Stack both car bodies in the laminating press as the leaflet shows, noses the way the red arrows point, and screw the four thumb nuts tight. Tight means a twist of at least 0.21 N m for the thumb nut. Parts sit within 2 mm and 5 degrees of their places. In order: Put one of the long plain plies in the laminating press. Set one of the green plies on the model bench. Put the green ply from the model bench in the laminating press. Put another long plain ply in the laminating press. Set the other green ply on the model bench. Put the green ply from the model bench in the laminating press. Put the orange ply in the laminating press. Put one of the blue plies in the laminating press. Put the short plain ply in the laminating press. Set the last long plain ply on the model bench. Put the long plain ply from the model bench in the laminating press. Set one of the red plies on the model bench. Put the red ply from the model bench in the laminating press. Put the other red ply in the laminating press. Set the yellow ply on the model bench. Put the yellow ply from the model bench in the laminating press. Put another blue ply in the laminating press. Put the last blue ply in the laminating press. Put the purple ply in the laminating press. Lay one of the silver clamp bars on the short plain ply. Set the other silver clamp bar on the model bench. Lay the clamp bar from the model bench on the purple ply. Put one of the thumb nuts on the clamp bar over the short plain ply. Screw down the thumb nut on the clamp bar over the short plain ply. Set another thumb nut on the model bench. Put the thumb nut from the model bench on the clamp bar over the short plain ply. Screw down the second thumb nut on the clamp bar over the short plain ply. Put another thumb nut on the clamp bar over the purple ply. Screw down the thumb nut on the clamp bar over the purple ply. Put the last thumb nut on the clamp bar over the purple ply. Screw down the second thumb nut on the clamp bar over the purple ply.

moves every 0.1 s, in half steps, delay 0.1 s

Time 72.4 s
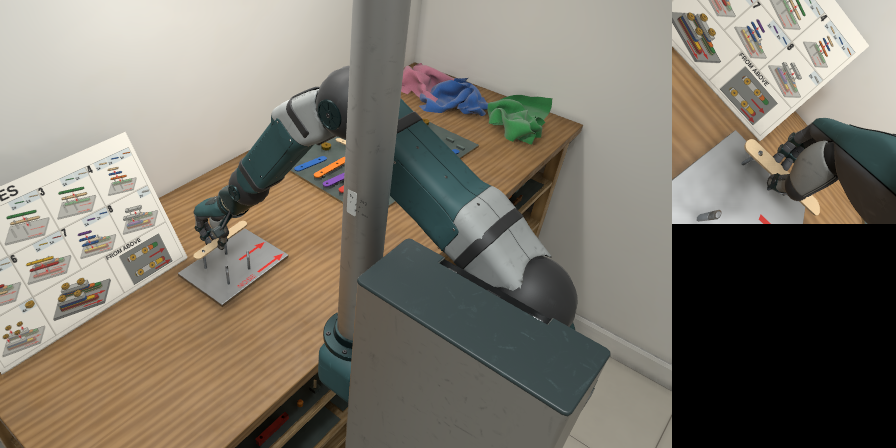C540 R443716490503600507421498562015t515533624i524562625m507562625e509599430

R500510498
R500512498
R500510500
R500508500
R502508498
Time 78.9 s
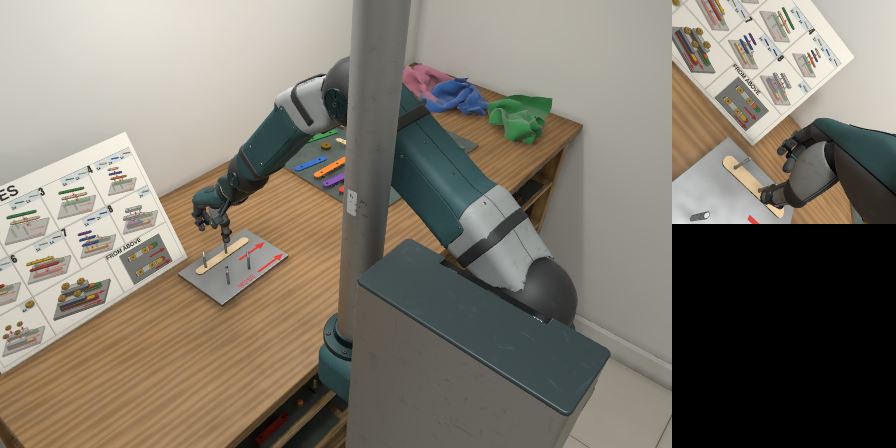C540 R443708490503600507421498562049t515505626i522592628m505548601e511594428

Rt500482496i496514496m501496474
Rt500491498i496505498m501498491
Rt500496499m501499495
hold
hold
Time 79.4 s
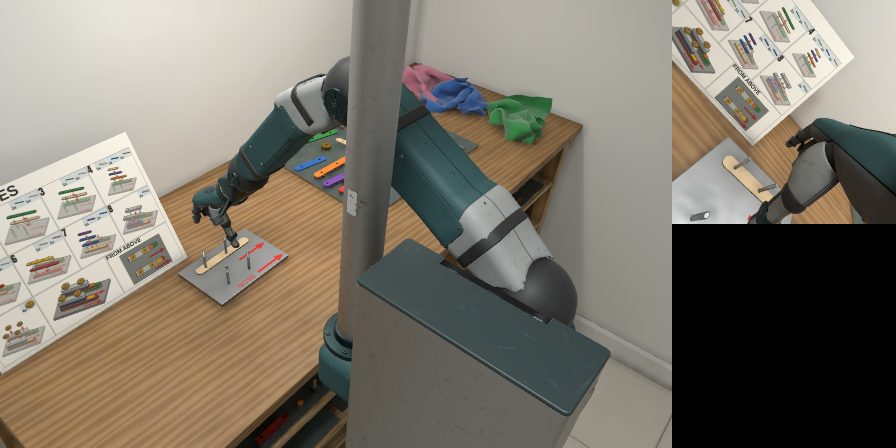C540 R443708490503600507421498562071t515488623i515605624m506543575e511594428

R504500521500502500500t500504501i500498501
R510500545500504498500t500516501i500489502
R517502566503506496500t500517498i500489501
R520502581503506496500t500514495i500487497
R522504593503506496500t500511488i500489491
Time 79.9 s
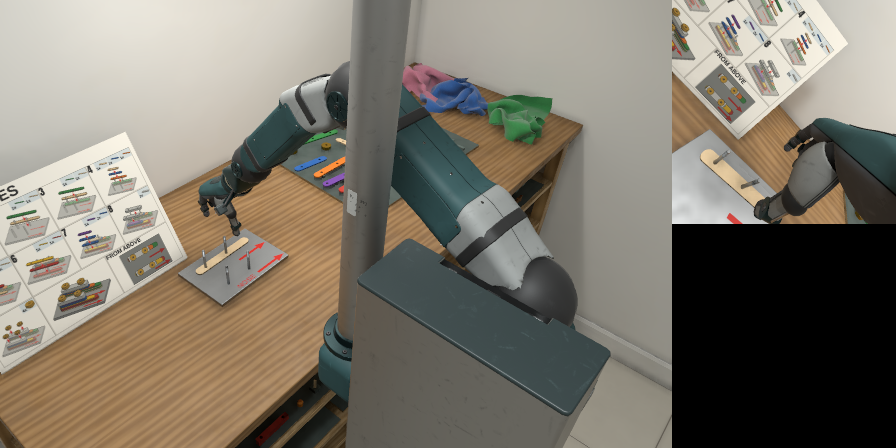C540 R445709500505600508423499564050t515504623i515594625m506543574e512597431

R523504600503506496500t500510486i500486483
R525502598503506496500t501512488i501489486
R524502590505506497500t501512494i501490492
R519502573t501508497i501491498
R514502555502502498500i501495499
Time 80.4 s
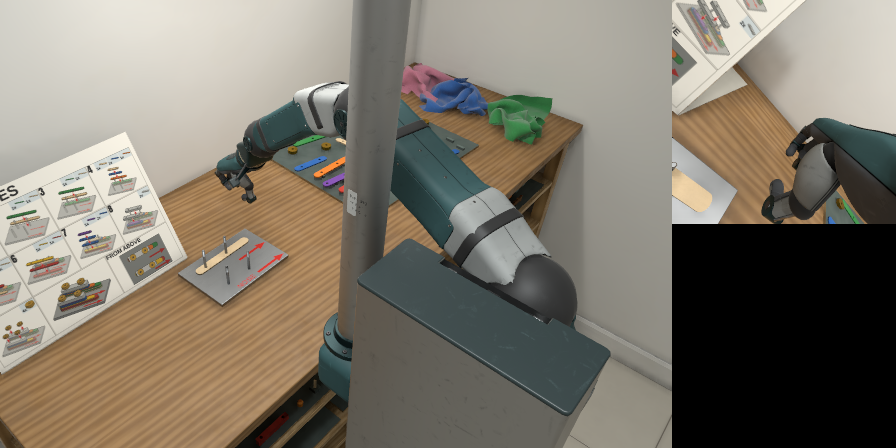C540 R452709525509599510427500568020t517523607i517572608m506543574e516612442

R508500532t500500499i501495500
hold
Rt500502500i500498500
Rt500500501i500499499
R500500500500500500500t501503501i499500500
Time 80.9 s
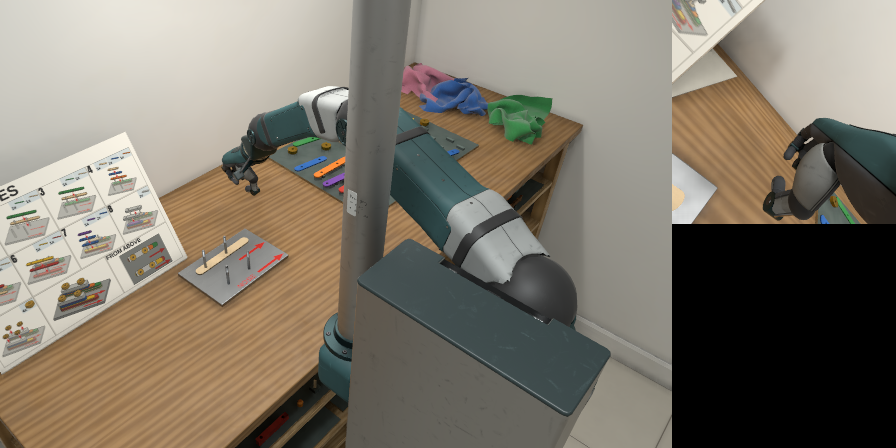C540 R453709529510599510427500569016t517524606i517567608m506543574e516615444

Rt500502499i500497499m500500499 B504500499
Rt500502499i500500501m499500500 B511500500
Ri500501500 B520500500
Rm500500501 B529500501
Rt500500501 B536500501
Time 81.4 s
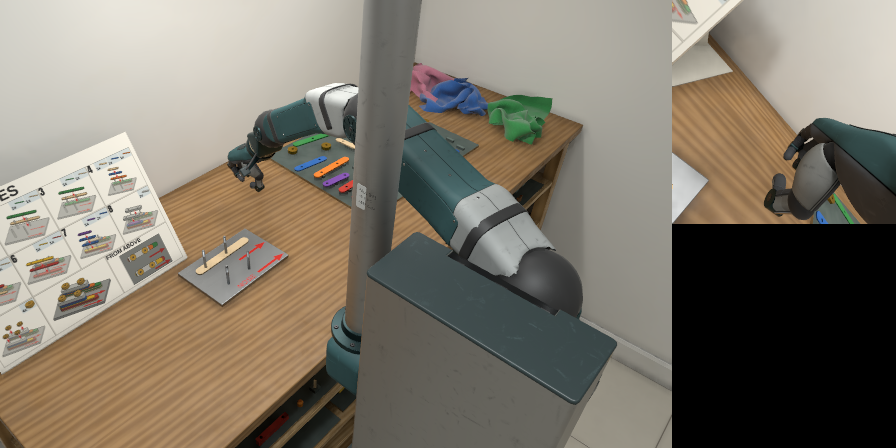C540 R458709535510599510427500569014t517527606i517567608m506543574e522615450

B543500502
B550500502
B557500502
B562500502
B566500502
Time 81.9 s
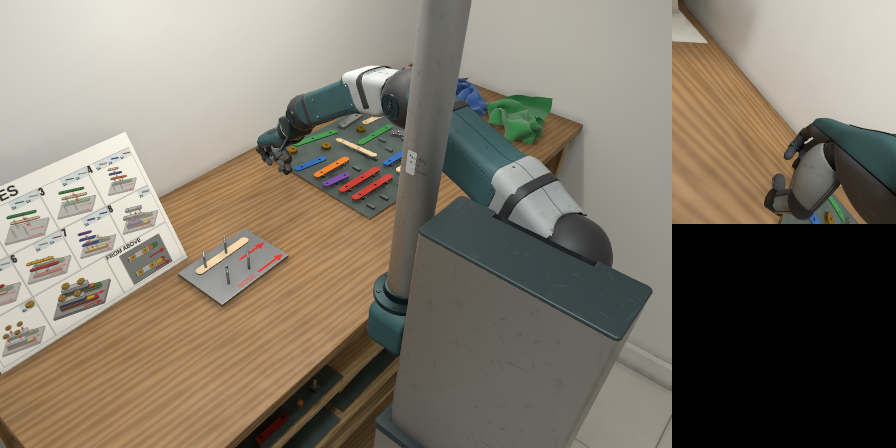C540 R473710552510599510427500568014t517527607i517568608m506543575e535615465

B569500502
B571500502
B573500502
B574500502
B573500502
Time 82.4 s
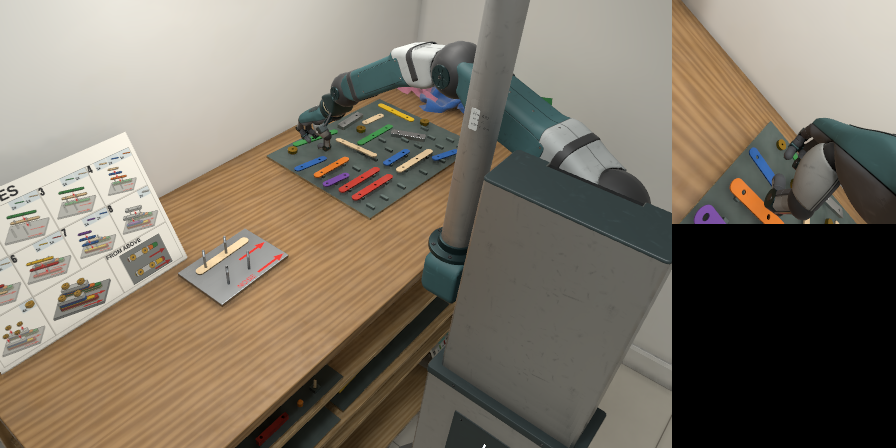C540 R496710580510599510427500568014t517527607i517568608m506543575e558615492

B572500502
B569500502
B566500502
B560500502
B556500501
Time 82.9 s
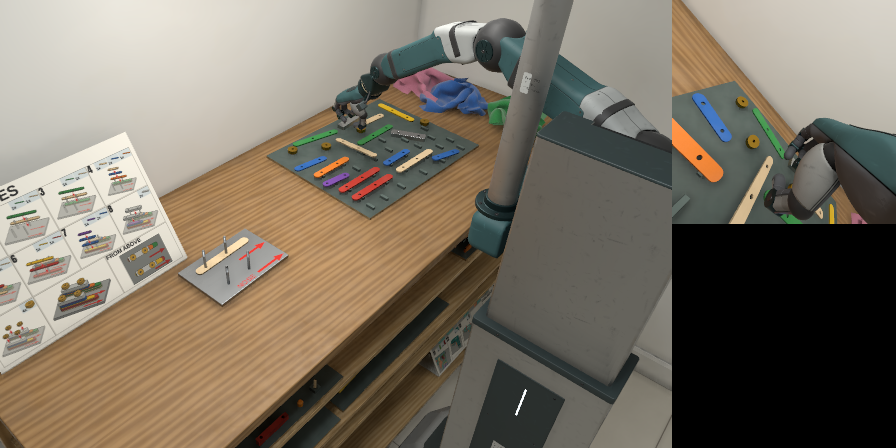C540 R519710607510599510426500568014t517527607i517568608m506543575e582615519

B549500501
B543500501
B535500501
B527500501
B519500500
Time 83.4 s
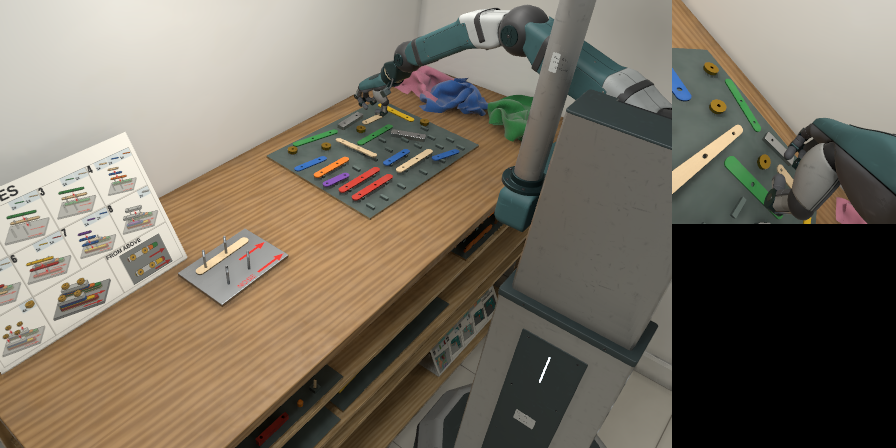C540 R534710625510599510426500567014t517527607i517568608m506543575e599615540

B511500500
hold
hold
hold
hold
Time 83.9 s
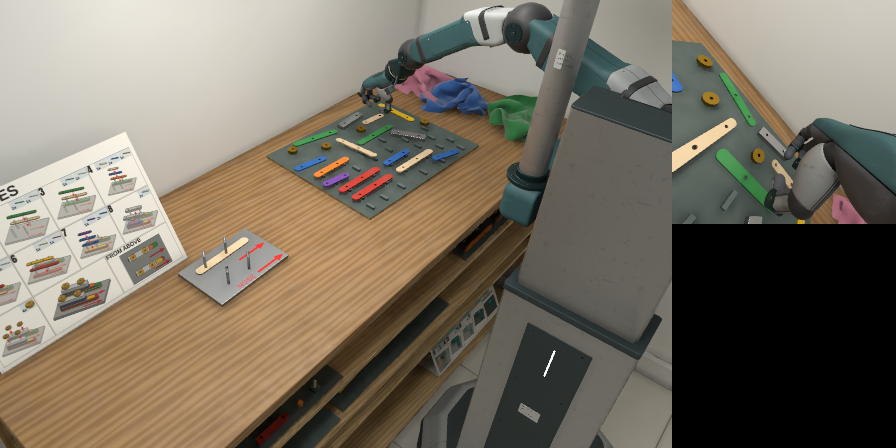C540 R535709626510599511426500567014t517527607i517568608m506543575e601615542

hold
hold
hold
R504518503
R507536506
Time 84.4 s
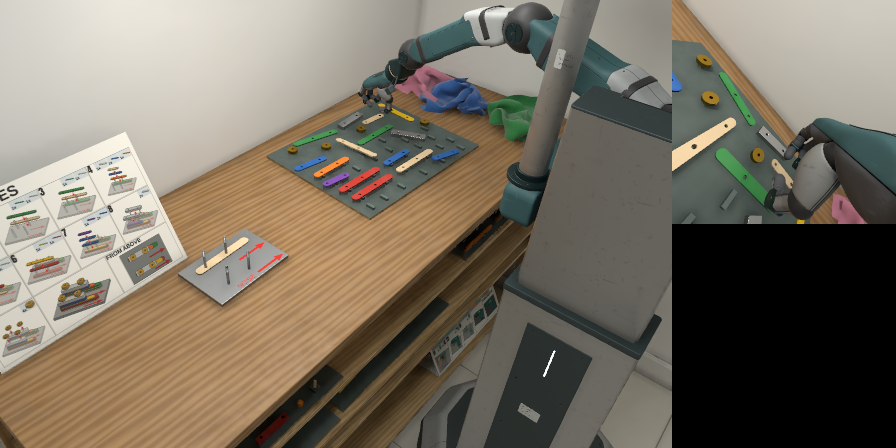C540 R535710627510599511426500567014t517527607i517568608m506543575e601615542

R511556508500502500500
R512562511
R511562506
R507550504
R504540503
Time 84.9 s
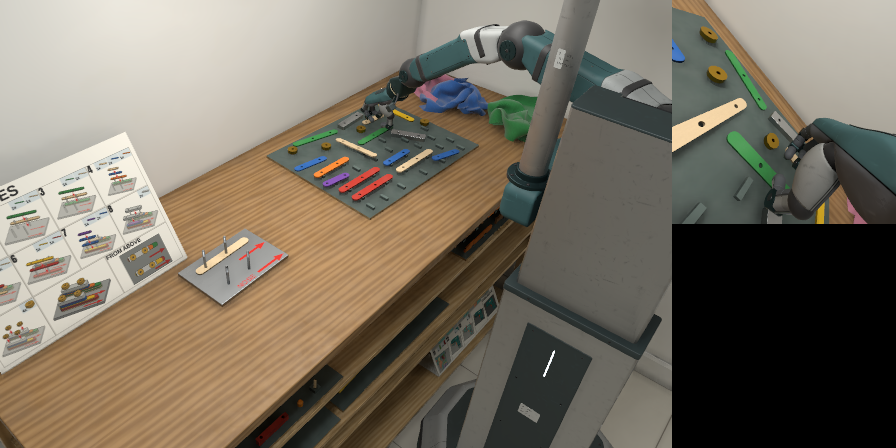C540 R538724628511599510427501568014t517527607i517568608m506543575e601625545

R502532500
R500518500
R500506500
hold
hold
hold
